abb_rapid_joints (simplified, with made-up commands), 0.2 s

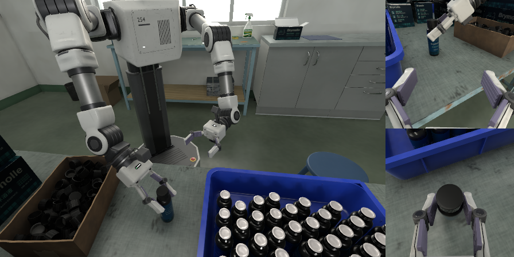R joints 103 18 79 117 -32 25, 735 -324 81, 69 32 -65, 42 -91 0, 40. L joints 86 -19 60 116 -68 23, 632 -143 87, 23 -96 -14, -97 -24 0, 96. Torso joints 682. Camera 1009 -414 489, -68 47 -56, 59 81 -4
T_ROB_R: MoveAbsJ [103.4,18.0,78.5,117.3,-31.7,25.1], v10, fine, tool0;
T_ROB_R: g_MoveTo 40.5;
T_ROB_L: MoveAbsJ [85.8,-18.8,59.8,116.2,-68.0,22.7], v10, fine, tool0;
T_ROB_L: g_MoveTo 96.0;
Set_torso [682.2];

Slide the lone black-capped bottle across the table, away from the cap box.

T_ROB_R: MoveAbsJ [103.4,18.1,78.5,117.0,-31.7,25.3], v10, fine, tool0;
T_ROB_R: g_MoveTo 0.7;
T_ROB_L: MoveAbsJ [85.8,-18.8,59.7,116.1,-67.9,22.7], v10, fine, tool0;
